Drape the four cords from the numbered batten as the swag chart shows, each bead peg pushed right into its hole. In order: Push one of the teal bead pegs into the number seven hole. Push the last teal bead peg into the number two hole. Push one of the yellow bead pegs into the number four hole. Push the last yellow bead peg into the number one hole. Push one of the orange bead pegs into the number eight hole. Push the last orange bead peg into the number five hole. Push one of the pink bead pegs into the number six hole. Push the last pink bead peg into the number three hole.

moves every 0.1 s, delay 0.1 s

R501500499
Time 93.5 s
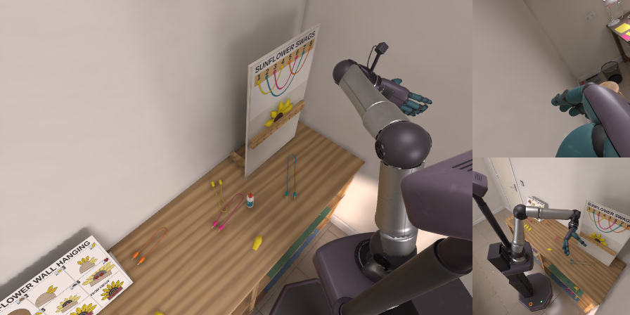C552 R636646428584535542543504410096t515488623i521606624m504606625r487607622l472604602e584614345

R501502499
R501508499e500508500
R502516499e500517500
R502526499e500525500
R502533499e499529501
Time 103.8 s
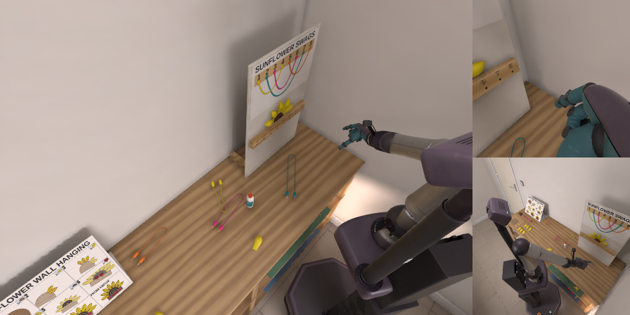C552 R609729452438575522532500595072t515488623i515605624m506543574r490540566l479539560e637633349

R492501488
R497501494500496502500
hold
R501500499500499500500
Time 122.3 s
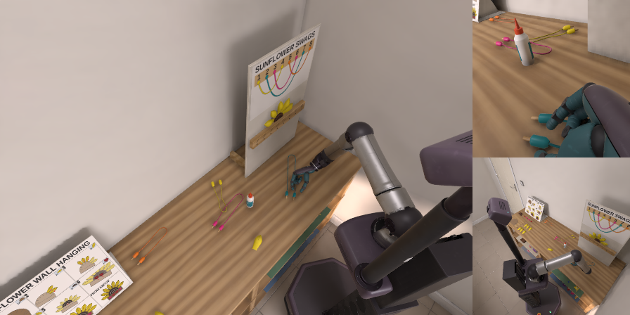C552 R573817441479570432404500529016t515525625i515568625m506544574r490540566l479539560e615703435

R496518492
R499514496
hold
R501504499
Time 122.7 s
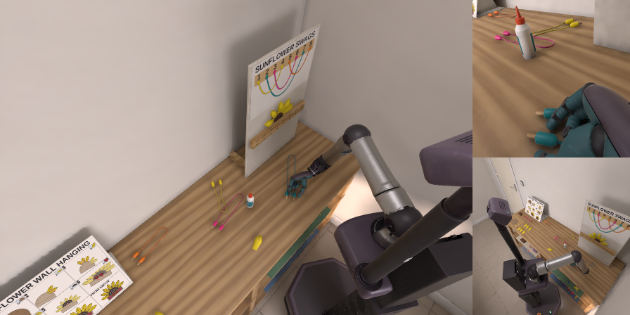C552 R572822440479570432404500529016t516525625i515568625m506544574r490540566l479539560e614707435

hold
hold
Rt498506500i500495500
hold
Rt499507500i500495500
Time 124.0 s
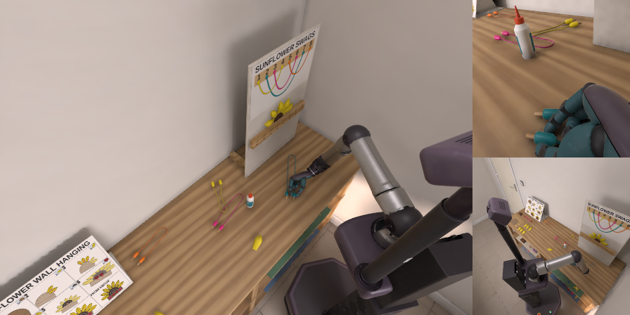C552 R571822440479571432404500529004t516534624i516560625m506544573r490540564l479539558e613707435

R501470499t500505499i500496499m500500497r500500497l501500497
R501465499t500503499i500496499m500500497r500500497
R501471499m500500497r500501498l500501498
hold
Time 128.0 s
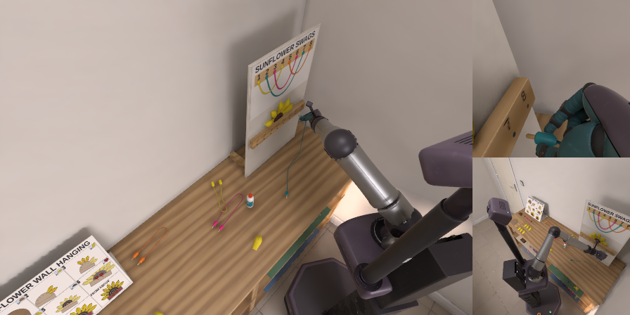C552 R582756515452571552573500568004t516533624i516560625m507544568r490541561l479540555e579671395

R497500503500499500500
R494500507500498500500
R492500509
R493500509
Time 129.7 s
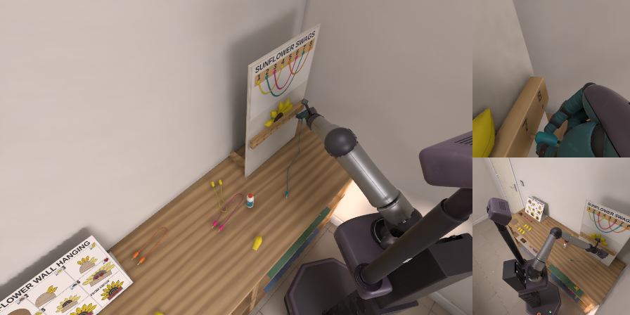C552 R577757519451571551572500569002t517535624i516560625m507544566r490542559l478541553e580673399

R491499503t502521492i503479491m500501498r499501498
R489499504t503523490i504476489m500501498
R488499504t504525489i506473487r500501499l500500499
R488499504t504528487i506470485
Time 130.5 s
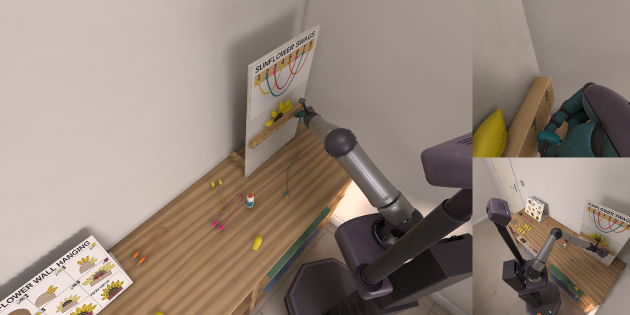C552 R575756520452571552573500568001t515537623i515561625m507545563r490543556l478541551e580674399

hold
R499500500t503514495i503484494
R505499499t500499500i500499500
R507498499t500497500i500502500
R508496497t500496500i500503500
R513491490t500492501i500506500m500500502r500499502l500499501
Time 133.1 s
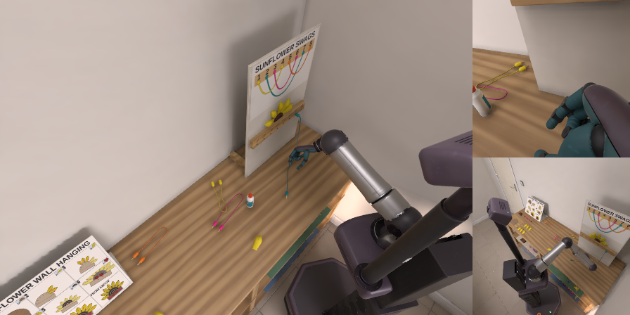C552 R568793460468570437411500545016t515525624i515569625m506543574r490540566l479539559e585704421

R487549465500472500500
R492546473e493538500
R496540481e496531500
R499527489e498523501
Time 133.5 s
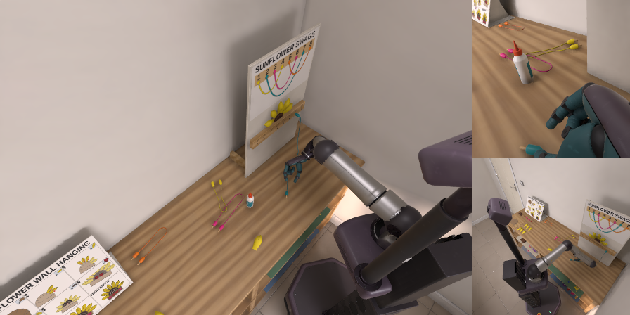C552 R565808449488570429401500517016t515525624i515569625m506543574r490540566l479539559e583716421

hold
hold
hold
R501500499500500500500
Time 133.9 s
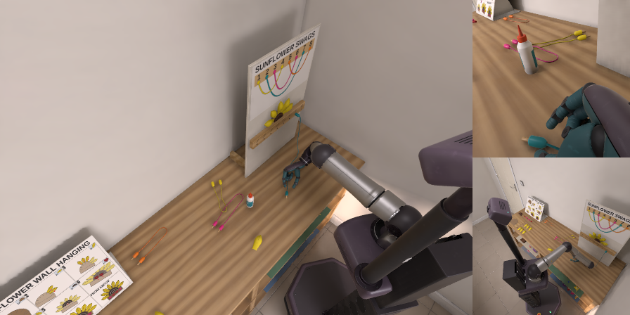C552 R564814447489570429401500516016t515525624i515569625m506543574r490540566l479539559e582719421

hold
R500501498
R495507490
R490515483
R490520481
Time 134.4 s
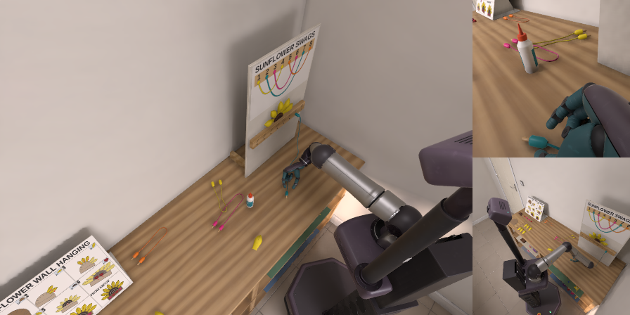C552 R563816445489570429401500516016t515525624i515569625m506543574r490540566l479539559e581720420

R493521486
R498518493
R500513497
R501508498
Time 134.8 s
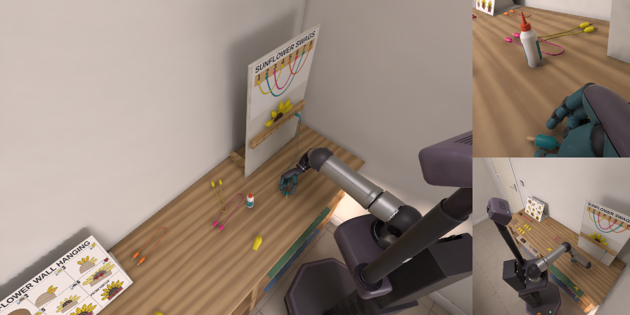C552 R561822442489570429401500516016t515525624i515569625m506543574r490540566l479539559e581723419

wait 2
Rt498500500i499500500
hold
Rt497500500
Rt498505500i499496500
hold
Ri500495500
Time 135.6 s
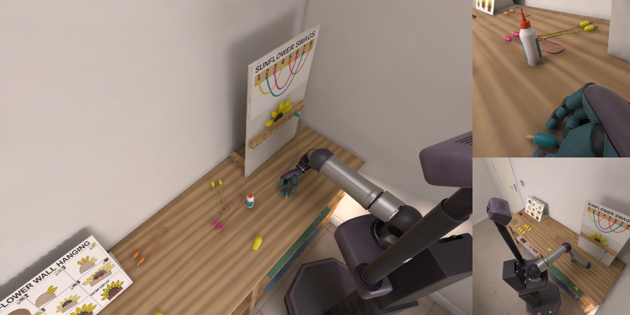C552 R561822442488570429401500516014t516526625i515568626m506543574r490540566l479539559e581724420

Rt499505500i500494500
Rt499505500i500494500
Ri500492500
Rt498505500i500491499
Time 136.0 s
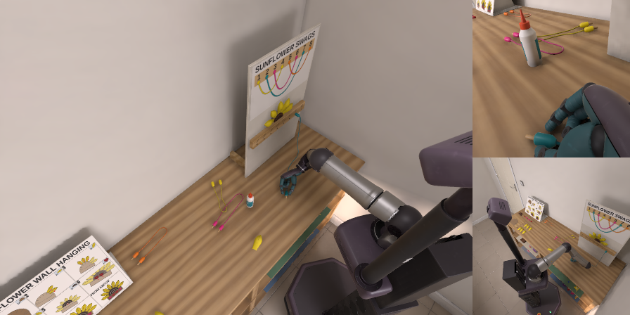C552 R561822442488570429401499516007t516532625i516565627m506543574r490540566l479539559e581724420

R503501498t499505500i501490499
R503499498t499503500i500493499
R502491498t499505498i501491497m500500499r500500499e496496498
R502483498t499508497i501488496m500500497r500500497l500500497e493489495
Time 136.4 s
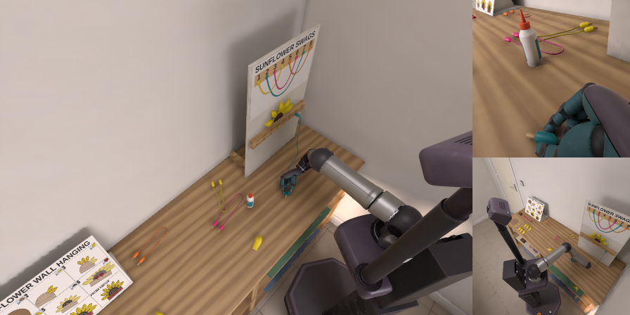C552 R561822442488570429401500516003t516534625i516561627m506543574r490540566l479539559e581723419

R501471499t500508497i501491497
R501465499t501506498i501495498m500500497r500500497
R501471499500499500500m500500497r500500497l500500498
Rm500500497r500501498l500501498
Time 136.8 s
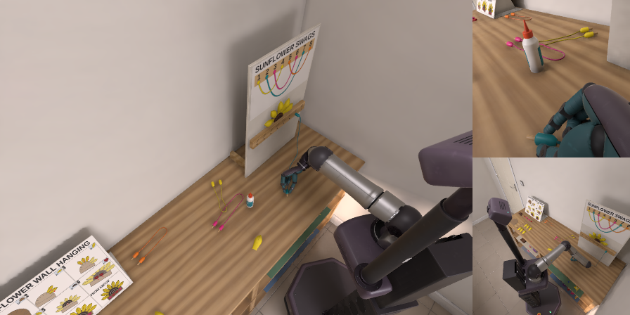C552 R561814442489570430401500516004t515533625i516559626m506543571r490540562l479540557e579716418

Rt501507498
hold
hold
hold
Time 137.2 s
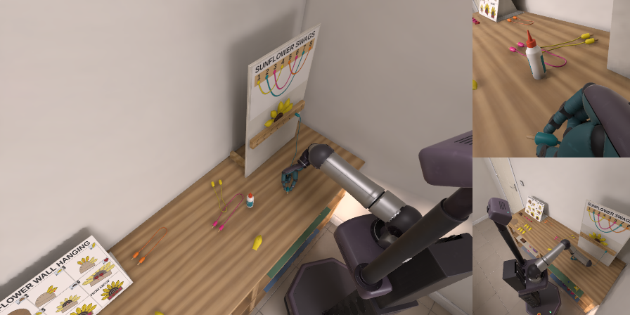C552 R561811442489570429401500515003t515533624i516560626m506543569r490541561l478541555e579715417

hold
hold
hold
hold
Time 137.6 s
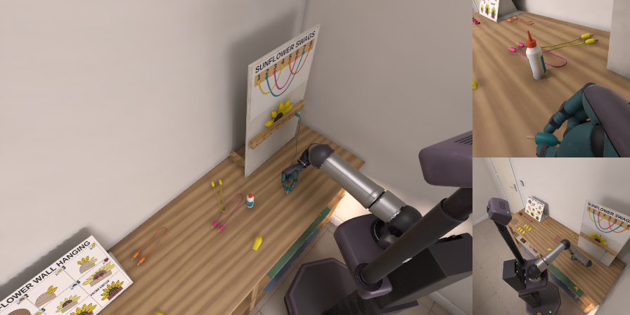C552 R561811442489570429401500515003t515533624i516560626m506543569r490541561l478541555e579715417

hold
R500484501
R499469503500503500500e497479495
R498453505500512500500e497459490
R498447506500524500500e498446485
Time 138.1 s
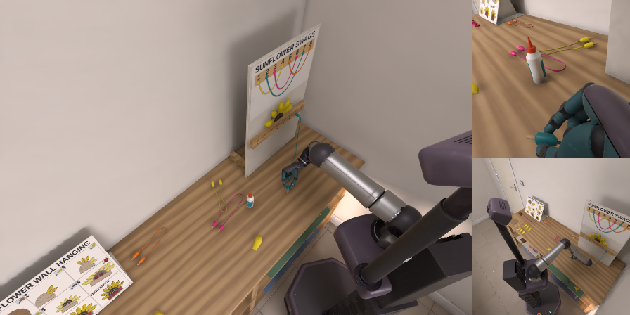C552 R561804443487570430402500519003t515533624i516560626m506543569r490541561l478541555e578709416

R500447505500537500500e499439480
R501452504500545501500e500437475
R502456503500549501500e499438469
R501459502500551500500e499439462
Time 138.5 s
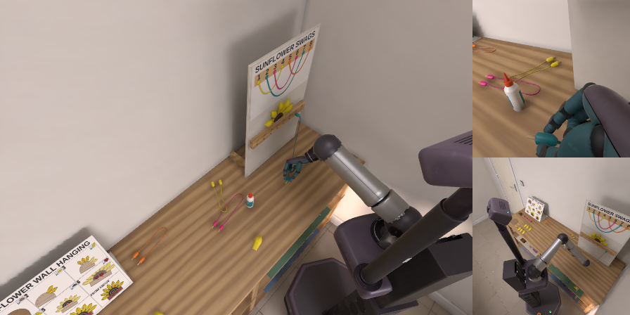C552 R559789445459570442418500558003t515533624i516560626m506543569r490541561l478541555e578690409

R501460502500551500500e499440455
R500461501500552500500e500442448
R500462502500552500500e500444440
R499463502500551500500e500449433
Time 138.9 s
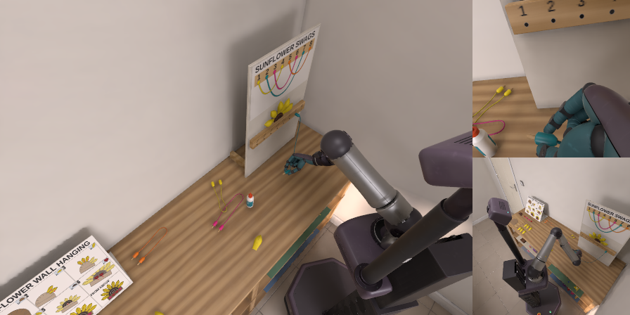C552 R557777448434570473461499592003t515533624i516560626m506543568r490541561l478541555e578672394

R498466503499547500500
R498469503499543500500
R498475503499539500500e482489423
R496479503499534500500e462517412
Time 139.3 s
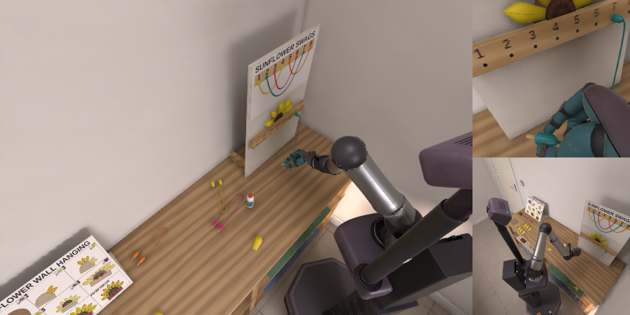C552 R557767450429570506508500600003t515533624i516560626m506543568r490541561l478541555e577660374

R494481504500529500500e454535409
R491480506501526500500e462538418
R490479508502525500500e475532432
R484478515502532500500e485527444
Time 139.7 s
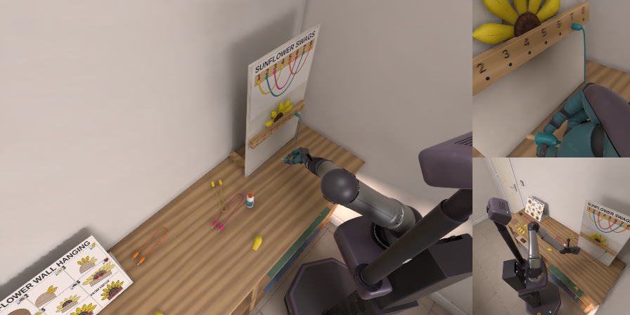C552 R555762453434571526538501593003t515533624i516560626m506543568r490541561l478541555e566669349

R476478522502538500500
R466481530502535500500
R459487536502525500500e494506517
R461494537501514500500
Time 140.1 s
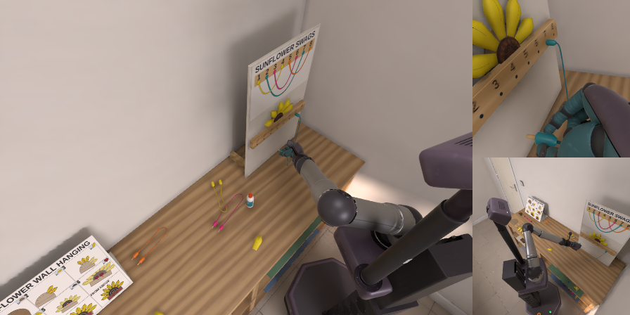C552 R547756461447570548568500574003t515533624i516560626m506543568r490541561l478541555e563674342

R466498534
R478498524
R488499512
hold
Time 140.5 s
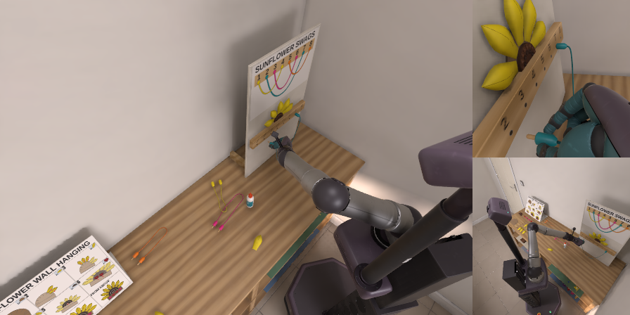C552 R538756470450570551572500569003t515533624i516560626m506543568r490541561l478541555e562674351

R499499500
hold
hold
hold
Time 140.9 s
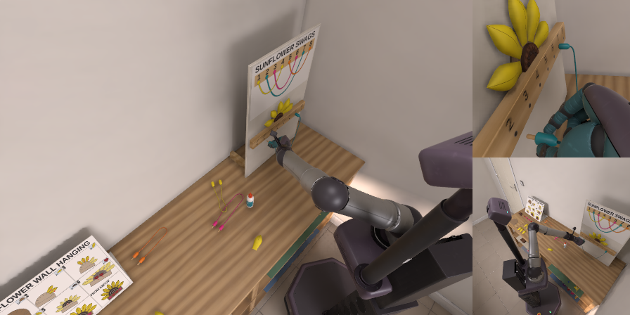C552 R538756471450570551572500570003t515533624i516560626m506543568r490541561l478541555e562674351

hold
hold
hold
hold
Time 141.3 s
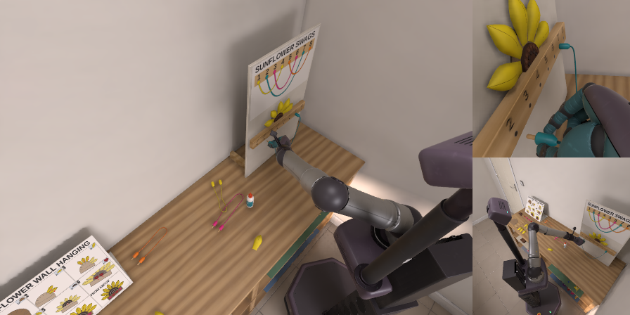C552 R538756471450570551572500570003t515533624i516560626m506543568r490541561l478541555e562674351

hold
hold
hold
R498499503e502498507
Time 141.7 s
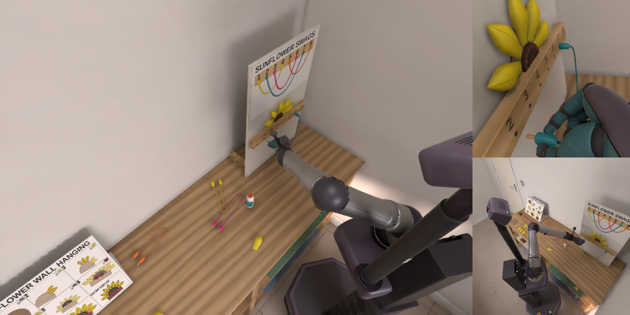C552 R538756471450570551572500570003t515533624i516560626m506543568r490541561l478541555e562674351

R495499506500501500500e503497512
R493499508e503497515
R493499508
R493499507
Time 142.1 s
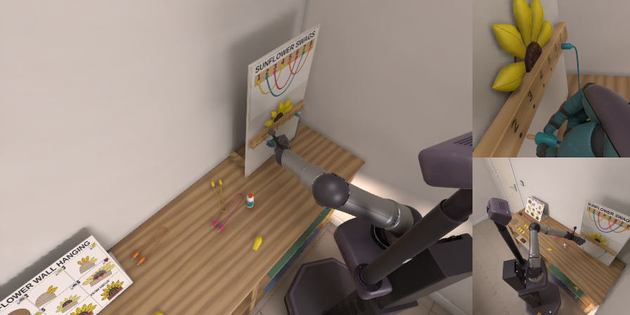C552 R536756473451570552572500569003t515533624i516560626m506543568r490541561l478541555e563673355

R495499506
hold
R499499502e502498506
Re502497504
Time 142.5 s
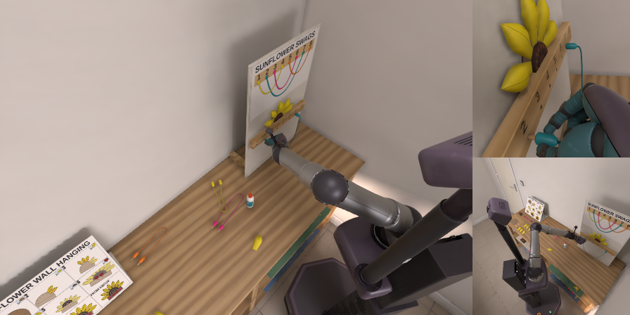C552 R534756474451570552572500569003t515533624i516560626m506543568r490541561l478541555e563673357

hold
hold
hold
hold
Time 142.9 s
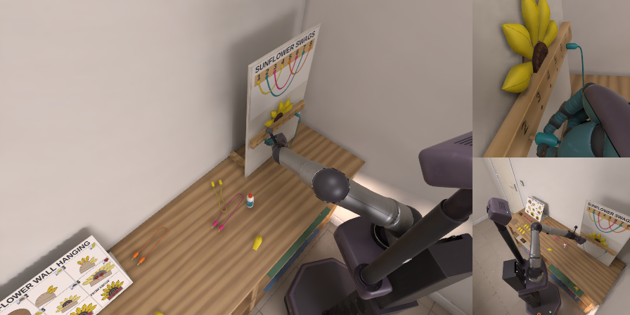C552 R534756475451570552572500569003t515533624i516560626m506543568r490541561l478541555e564672358

hold
hold
hold
hold
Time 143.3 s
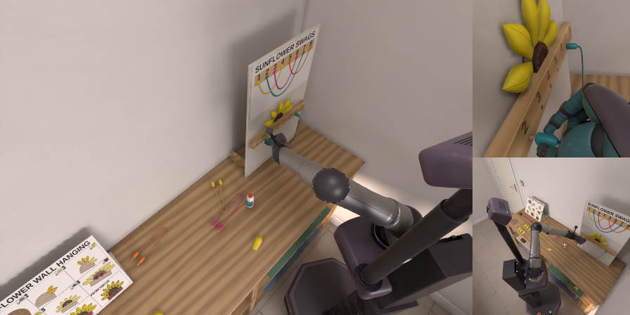C552 R534756475451570552572500569003t515533624i516560626m506543568r490541561l478541555e564672358

hold
hold
R500499500t503509498i501491498
R498500501t504517494i502483494r500500499
R496500501t505527489i505474489m500501498r500501498l500500499e502499507
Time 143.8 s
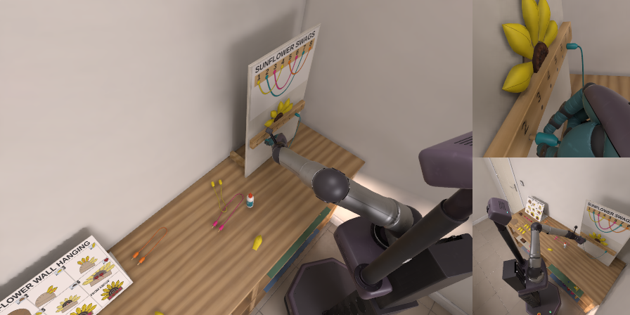C552 R534756475451570552572500569002t516534624i516559626m506543568r490541561l478541555e564672358

R494500502t505533485i506468484m500500497r500501497l500501498
R494500502m500500497
R494499502m500500497r500501498l500501498
R493499503r499501498l500500498
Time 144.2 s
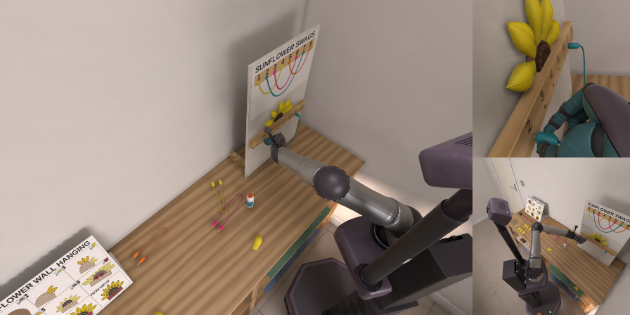C552 R533756475451570552573500569001t516536624i516559626m506544565r490542558l478542553e564672360

R492499504i506467483m500501498
R492500503
hold
hold
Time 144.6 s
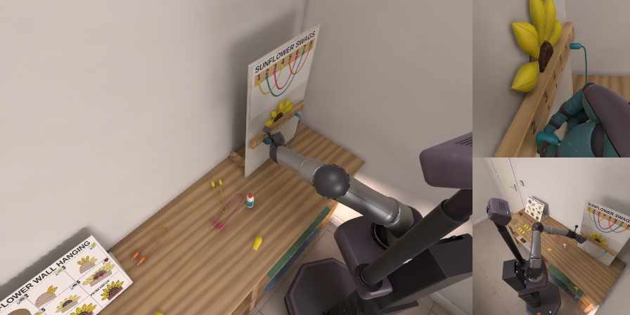C552 R532756476452570552573500568001t516536624i516560626m506545563r489543556l478541551e564672361

hold
R500500500t504523490i505474489
R504499500t501508497i501491497
R505498499t500499500i500501500
R506496497t500497500i500503500
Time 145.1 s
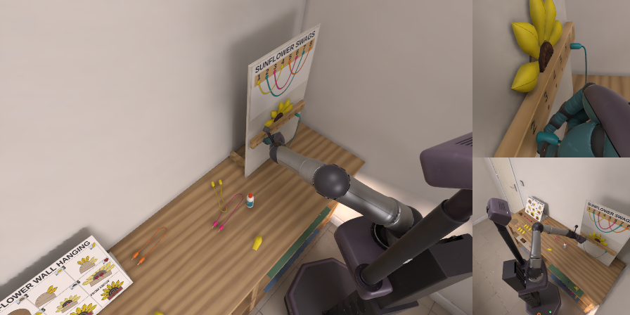C552 R532756476451570552572500569002t515535624i515561626m506545563r489543556l478541551e564672361

R510492493t500495500i500504500
R515488487t500490500i500509499m500498503r500500502l500499501
R521485480t500492500i500506499m500499507r500498506l501498505
R527485474m500500506r500499505l501499504
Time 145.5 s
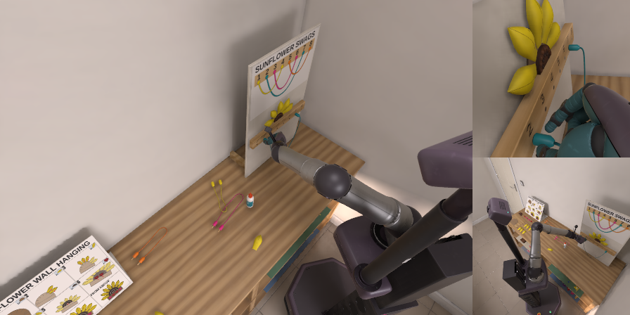C552 R534754474451570552572500569013t515528624i515568626m507543565r490543557l478541552e566669358

R531487469t500499500m500500506
R535490466i500499500m500500505r500500502l500500502e510488463
R534494466m500499503e507492463
R530496470m500500502r500500502e506496467
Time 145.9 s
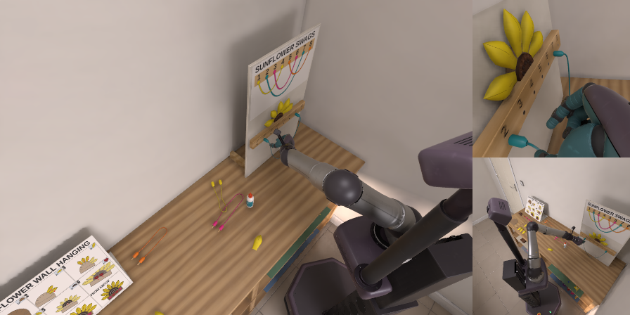C552 R544750465451570552572500569016t515525624i515569625m507543573r490541562l478540556e570664347

R521498479r500500502l501500502e504498478
Re502499488
hold
Rr500499501l500500501
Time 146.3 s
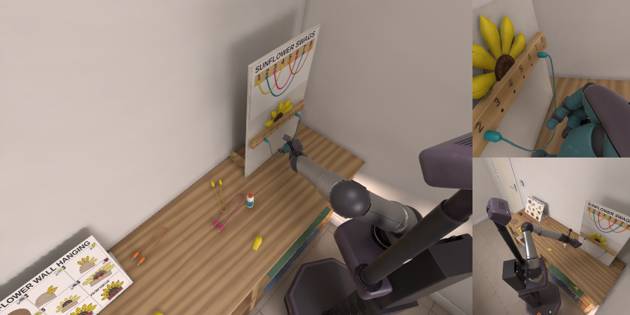C552 R550750459451570552572500569016t515525624i516569625m507543574r490541565l479539558e571664341

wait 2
Rr500500501
R500500500500499499500
R497501500500497497500
R492503500500494495500
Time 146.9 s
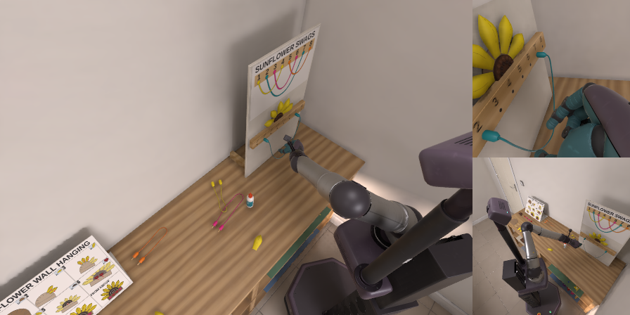C552 R550750459451570551572500569016t515525624i516569625m507543574r490541566l478539559e570664342

R487506500501492492500
R482508500501489490500e495505506
R478511500501486487500e495506509
R474513500501483485500e495506511
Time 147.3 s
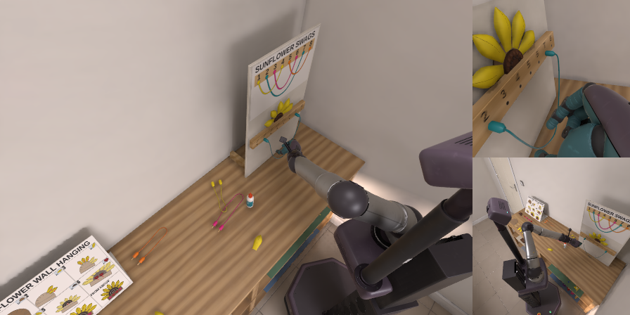C552 R545752459453574548565493575016t515525624i516569625m507543574r490541566l478539559e569665343

R470515499501479482500e493508512
R466518499502477480500e491509513
R462521497502474479500e491510515
R459524495503472477500e490512516
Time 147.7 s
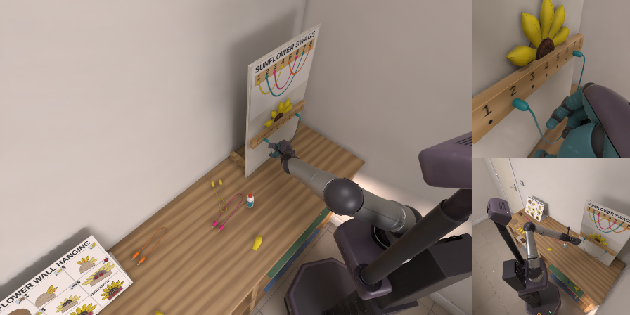C552 R536757458459582539545481587016t515525624i516569625m507543574r490541566l478539559e567668347

R457527493503470476500e490513518
R456529492503469476500e490514519
R455531490504467475500e490515521
R454533488504466475500e490516522
